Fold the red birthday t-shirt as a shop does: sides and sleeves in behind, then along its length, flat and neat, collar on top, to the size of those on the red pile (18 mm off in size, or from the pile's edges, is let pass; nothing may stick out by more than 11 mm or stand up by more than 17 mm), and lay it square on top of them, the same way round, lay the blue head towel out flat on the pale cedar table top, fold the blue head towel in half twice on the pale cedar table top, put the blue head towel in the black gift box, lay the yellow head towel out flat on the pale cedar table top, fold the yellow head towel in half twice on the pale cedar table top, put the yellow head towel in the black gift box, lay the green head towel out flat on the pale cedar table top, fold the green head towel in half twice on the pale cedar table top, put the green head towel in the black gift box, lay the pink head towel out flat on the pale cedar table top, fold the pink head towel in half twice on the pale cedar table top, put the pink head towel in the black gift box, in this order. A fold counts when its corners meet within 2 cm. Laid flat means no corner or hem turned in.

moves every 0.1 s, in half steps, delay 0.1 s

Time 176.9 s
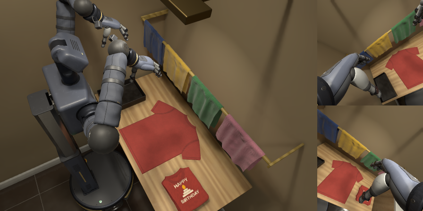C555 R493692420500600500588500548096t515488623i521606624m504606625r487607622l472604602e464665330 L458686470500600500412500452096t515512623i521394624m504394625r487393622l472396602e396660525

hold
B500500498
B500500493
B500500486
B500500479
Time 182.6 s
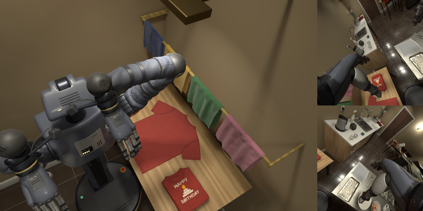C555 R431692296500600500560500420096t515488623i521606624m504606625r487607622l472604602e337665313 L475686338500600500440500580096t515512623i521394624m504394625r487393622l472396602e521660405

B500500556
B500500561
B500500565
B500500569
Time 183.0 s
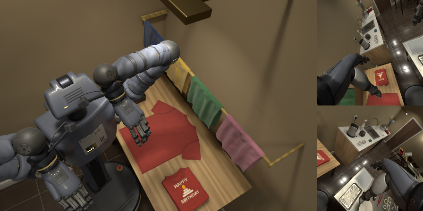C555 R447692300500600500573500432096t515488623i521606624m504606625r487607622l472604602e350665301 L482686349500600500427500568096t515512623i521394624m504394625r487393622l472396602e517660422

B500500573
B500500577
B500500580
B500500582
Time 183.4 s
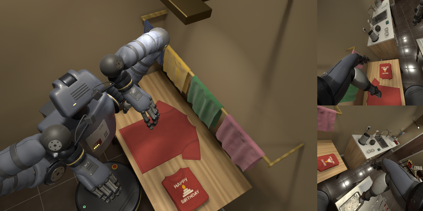C555 R468692310500600500588500452096t515488623i521606624m504606625r487607622l472604602e377665286 L490686367500600500412500548096t515512623i521394624m504394625r487393622l472396602e504660448

B500500584
B500500585
B500500586
R499500502 B500500587
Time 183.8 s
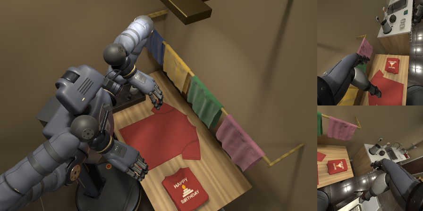C555 R484692323500600500596500472096t515488623i521606624m504606625r487607622l472604602e397665280 L494686383500600500404500528096t515512623i521394624m504394625r487393622l472396602e491660463

B500500587
B500500586
B500500584
B500500582
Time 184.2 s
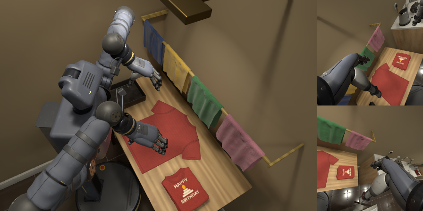C555 R499692343500600500600500498096t515488623i521606624m504606625r487607622l472604602e426665278 L493686403500600500400500502096t515512623i521394624m504394625r487393622l472396602e470660479

B500500580
B500500577
B500500573
B500500569
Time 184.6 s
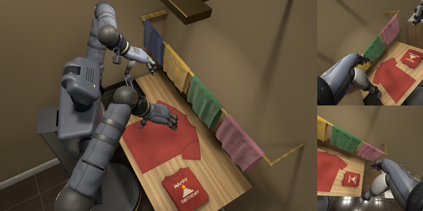C555 R508692365500600500597500524096t515488623i521606624m504606625r487607622l472604602e457665285 L487686422500600500403500476096t515512623i521394624m504394625r487393622l472396602e442660491

B500500565
B500500560
R499500497 B500500555
B500500549
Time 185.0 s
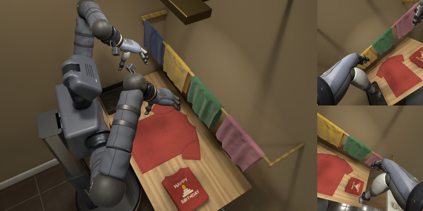C555 R511692382500600500591500541096t515488623i521606624m504606625r487607622l472604602e475665294 L479686434500600500409500459096t515512623i521394624m504394625r487393622l472396602e423660493

B500500544
L501500498 B500500538
B500500531
B500500524
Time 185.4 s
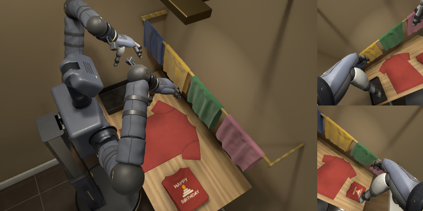C555 R511692392500600500586500550096t515488623i521606624m504606625r487607622l472604602e484665300 L474686440500600500414500450096t515512623i521394624m504394625r487393622l472396602e413660493

B500500518
R502500496 L501500498 B500500511
B500500505
hold
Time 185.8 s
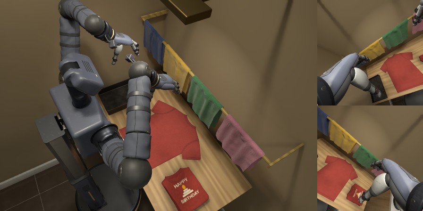C555 R511692396500600500584500554096t515488623i521606624m504606625r487607622l472604602e489665304 L472686443500600500416500446096t515512623i521394624m504394625r487393622l472396602e407660493

hold
hold
hold
hold
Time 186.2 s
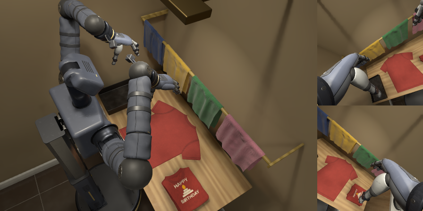C555 R511692396500600500584500554096t515488623i521606624m504606625r487607622l472604602e489665304 L472686442500600500416500446096t515512623i521394624m504394625r487393622l472396602e407660493

R500508500e500508500 L500508500e500508500
R500524500e500524500 L500522500e500524500
R500538500e500538500 L500538500e500538500
R500548500e501544498 L500550500e501544503
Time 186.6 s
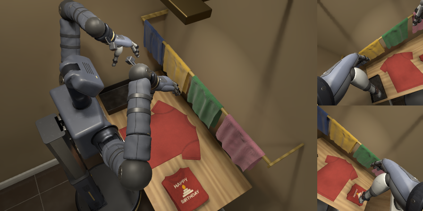C555 R511697396500600500584500554096t515488623i521606624m504606625r487607622l472604602e489670304 L472690442500600500416500446096t515512623i521394624m504394625r487393622l472396602e407665493

R500552500e501544498 L500552500e501544503
R500548500e501544498 L500548500e501544503
R500542500e500542500 L500542500e500542500
R500540500e500542500 L500540500e500542500
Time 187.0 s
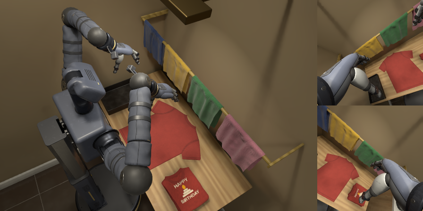C555 R511706396500600500584500554096t515488623i521606624m504606625r487607622l472604602e490677304 L472700442500600500416500446096t515512623i521394624m504394625r487393622l472396602e407672493

R500540500e500542500 L500540500e500542500
R500540500e500542500 L500540500e500542500
R500536500e499540502 L500536500e499540497
R500526500e498534504 L500524500e497534496
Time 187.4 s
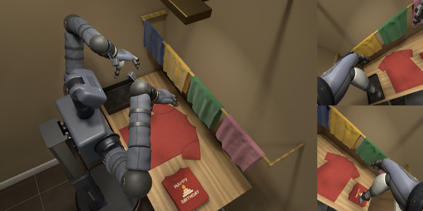C555 R511716396500600500584500554096t515488623i521606624m504606625r487607622l472604602e490688304 L472709442500600500416500446096t515512623i521394624m504394625r487393622l472396602e407683493

L498510499
hold
L498500499
hold
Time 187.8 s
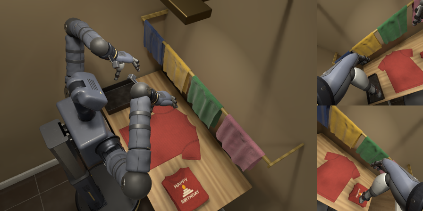C555 R511717396500600500584500554096t515488623i521606624m504606625r487607622l472604602e489690304 L472711442500600500416500446096t515512623i521394624m504394625r487393622l472396602e407685493

hold
R500500500
hold
R499498497
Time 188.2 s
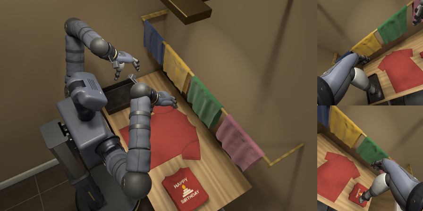C555 R511717396500600500584500554096t515488623i521606624m504606625r487607622l472604602e489690304 L472711442500600500416500446096t515512623i521394624m504394625r487393622l472396602e407685493

R500496496501502498500
R500496491
R501496487503502499500
R502494486504504497500e487506485
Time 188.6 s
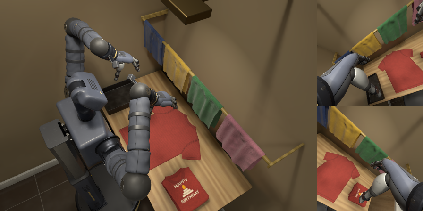C555 R511716394501600501584499554096t515488623i521606624m504606625r487607622l472604602e489691303 L472711442500600500416500446096t515512623i521394624m504394625r487393622l472396602e407685493

R503492484504504497500e481506484
R500492482504504495500e482508483
R499492479504506495500e485512480
R500490476506506496500e483512479
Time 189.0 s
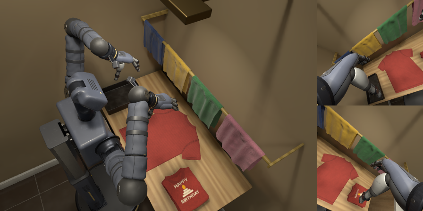C555 R511714390504600504586494550096t515488623i521606624m504606625r487607622l472604602e485693299 L472711442500600500416500446096t515512623i521394624m504394625r487393622l472396602e407685493

R502490472506506496500e482514476
R500490471506506496500e481516475
R501490470506506496500e481520475
R500488467507506494500e480522473
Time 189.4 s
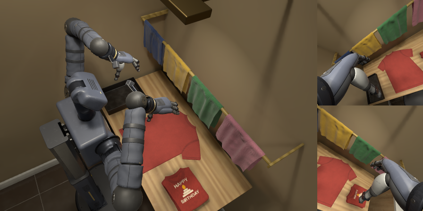C555 R512712384507599509588490546096t515488623i521606624m504606625r487607622l472604602e481697293 L472711442500600500416500446096t515512623i521394624m504394625r487393622l472396602e407685493

R498488466509508495500e478524472
R497490463509508495500e479528470
R498492462509506495500e480532471 L500500500
R496494461511506496500e479534468
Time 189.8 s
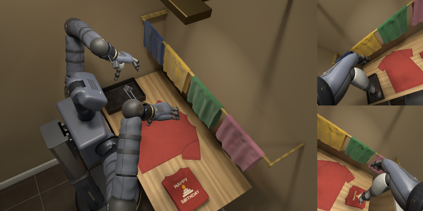C555 R512710377511598516590484540096t515488623i521606624m504606625r487607622l472604602e477703287 L472711442500600500416500446096t515512623i521394624m504394625r487393622l472396602e407685493

R496494461511506494500e481536469
R494494460511506494500e482538472
R494496462511506496500e484542473
R494498462512506497500e486544474
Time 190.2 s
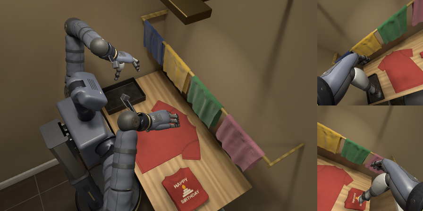C555 R511709370515596523591478535096t515488623i521606624m504606625r487607622l472604602e474709282 L472711442500600500416500446096t515512623i521394624m504394625r487393622l472396602e407685493

R494500462513504495500e486548474
R493502464513502495500e488550474
R492504465513502495500e495552478
R493504468513502495500e500552480
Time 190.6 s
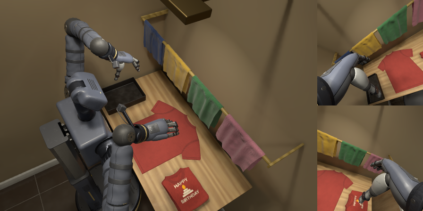C555 R510709362518593532591472530096t515488623i521606624m504606625r487607622l472604602e472720276 L472711442500600500416500446096t515512623i521394624m504394625r487393622l472396602e407685493

R492506470513500495500e500556480
R490508473513498495500e505554485
R491508476511496494500e510554487
R492508479511496494500e513552491
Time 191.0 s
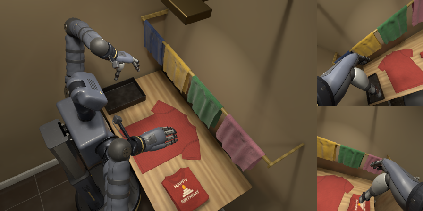C555 R508710356522588543589464528096t515488623i521606624m504606625r487607622l472604602e473735271 L472711442500600500416500446096t515512623i521394624m504394625r487393622l472396602e407685493

R491510482511496494500e515554492
R491510487511494494500
R489510490510494493500
R490510493508492493500
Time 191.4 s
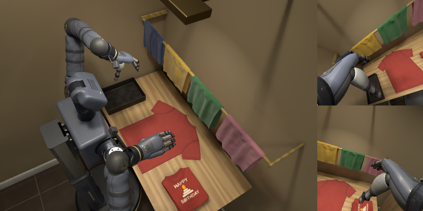C555 R506712353524582552586458528096t515488623i521606624m504606625r487607622l472604602e478746270 L472711442500600500416500446096t515512623i521394624m504394625r487393622l472396602e407685493

R490508498507492490500e530540503
R488508501507490490500e535536505
R488506503505490489500e540532510 Le501502498
R486506507503490488500e542526513
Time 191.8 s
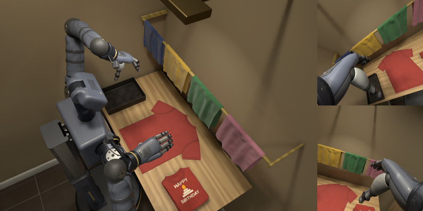C555 R504714353526578558581450531096t515488623i521606624m504606625r487607622l472604602e485754272 L472711442500600500416500446096t515512623i521394624m504394625r487393622l472396602e407686493

R485504508503490488500e542520515
R484504510501490487500e542516515
R482502514500490485500e541508517
R482502516499492484500e539502516
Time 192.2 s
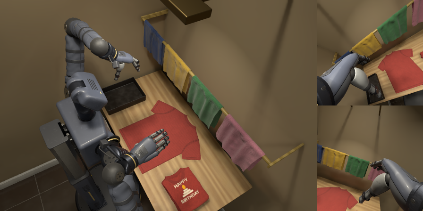C555 R501714355528574561574443535096t515488623i521606624m504606625r487607622l472604602e492757274 L472711442500600500416500446096t515512623i521394624m504394625r487393622l472396602e407685493

R482500516495492482500e541494517
R483502518491492481500e538486518
R489504528481492475500e544468520
R507512547456488466500e554432532
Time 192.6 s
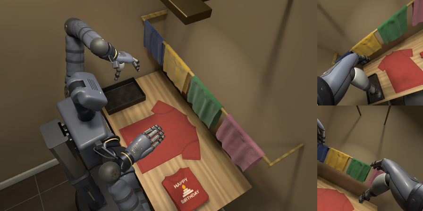C555 R497715358536572559563435542096t515488623i521606624m504606625r487607622l472604602e500756278 L472711442500600500416500446096t515512623i521394624m504394625r487393622l472396602e407685493

R534526564427484462500e564408547
R558538575409478464500e567402560
R566550577404470469500e567416573
R562558575409464473500e572438582
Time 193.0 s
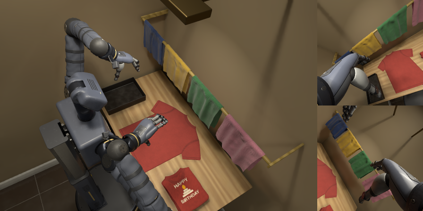C555 R506721370551584521538456581096t515488623i521606624m504606625r487607622l472604602e513739287 L472711442500600500416500446096t515512623i521394624m504394625r487393622l472396602e407685493

R555566572416458476500e572460591
R548570568424454482500e571482595
R539574567435452487500e565504597
R530576567448454493500e559522587
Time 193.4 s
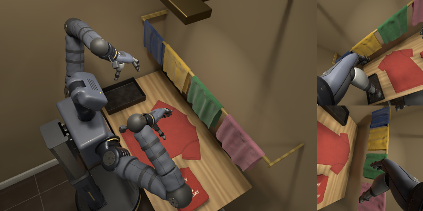C555 R518735384563577490505509599096t515488623i521606624m504606625r487607622l472604602e528729306 L472711442500600500416500446096t515512623i521394624m504394625r487393622l472396602e407685493

R523576564461458499500e549538576
R519574558475466506500e537552562
R514570551490478513500e530564545
R512568545499488517500e522568528
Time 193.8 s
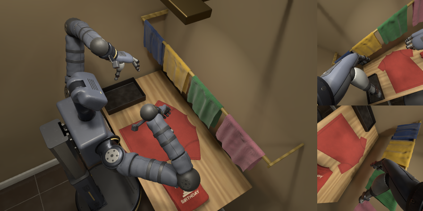C555 R523753399564576488476534591096t515488623i521606624m504606625r487607622l472604602e540740325 L472711443500600500416500446096t515512623i521394624m504394625r487393622l472396602e407685493

R511566538506496520500e513572515
R511562534511502523500e507572503
R511560529514506522500e497570496
R511558527512508521500e496570494
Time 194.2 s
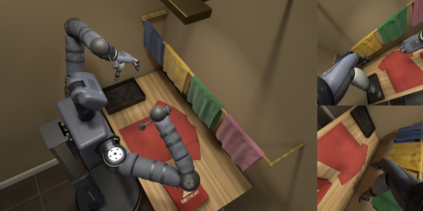C555 R525766406552585493471526592096t515488623i521606624m504606625r487607622l472604602e542752327 L472711442500600500416500446096t515512623i521394624m504394625r487393622l472396602e407685493

R510560522512510521500e490566493
R509560519510512520500e489562486
R509558518510512520500e484558486
R507558514509512519500e483556485
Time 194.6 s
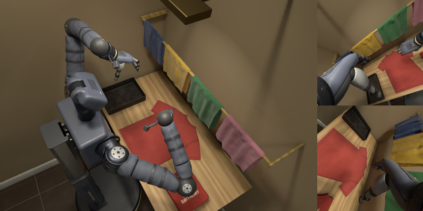C555 R526779411538592496476514596096t515488623i521606624m504606625r487607622l472604602e540766326 L472711442500600500416500446096t515512623i521394624m504394625r487393622l472396602e407685493

R506558511508512517500e481554484
R505556509508512515500e478550481
R505554504507512514500e477548483
R504554502505512513500e475544482
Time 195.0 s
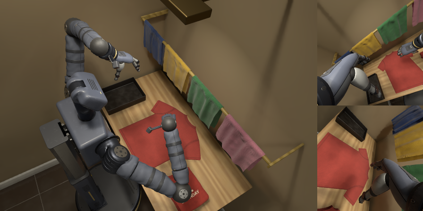C555 R527793414524597499484505599096t515488623i521606624m504606625r487607622l472604602e535780322 L472711442500600500416500446096t515512623i521394624m504394625r487393622l472396602e407685493

R504554502505512513500e474540484
R502552501505512513500e474534484
R499550497503512512500e475534482
R500546496502512510500e475530482
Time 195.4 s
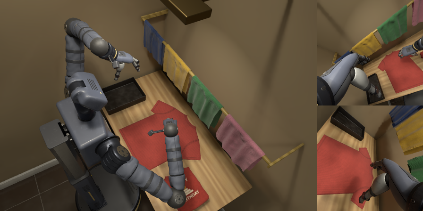C555 R528803414515599500492501600096t515488623i521606624m504606625r487607622l472604602e531786319 L472711442500600500416500446096t515512623i521394624m504394625r487393622l472396602e407685493

R501544494503512508500e474526481
R499544493501510507500e475524482
R497542492501510507500e476522485
R497538492501508507500e476520485
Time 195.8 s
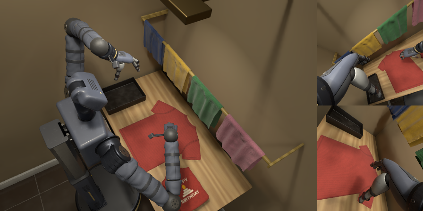C555 R527814412508600500501500600096t515488623i521606624m504606625r487607622l472604602e524793314 L472711442500600500416500446096t515512623i521394624m504394625r487393622l472396602e407685493

R497534492501508507500e478516485
R497532492499508506500e482514487
R495530491500506504500e482514487
R497526492500506504500e484512488
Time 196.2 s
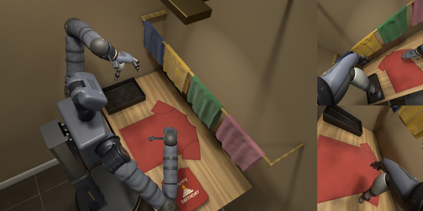C555 R526821411504600500506499600096t515488623i521606624m504606625r487607622l472604602e520797311 L472711442500600500416500446096t515512623i521394624m504394625r487393622l472396602e407685493

R496524494500506504500e485510491
R496520494e486508491
R496518494499504502500
R498514495499504502500
